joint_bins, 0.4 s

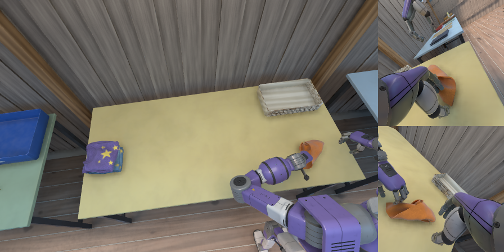R joints 60 80 -42 141 55 -63 43, 396 -220 953, 0 0 -100, 94 34 0, 47, tips 15 16 125, 21 78 126, 4 78 125, -12 78 122. L joints 70 39 -75 122 41 -53 16, 375 -24 825, 3 -8 -100, -43 90 -8, 41, tips 15 -19 124, 21 -75 125, 4 -75 125, -13 -76 122. Torso joints 429. Base. Camera 78 571 1943, 49 -1 -87, -12 -99 -6

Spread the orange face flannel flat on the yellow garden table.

128 128 128 128 128 128 128 126 128 128 128 128 128 128 128 128 128 128 128 128 122 124 125 120 121 135 126 110 128 128 128 128 128 128 128 128 128 128 128 128 128 128 128 128
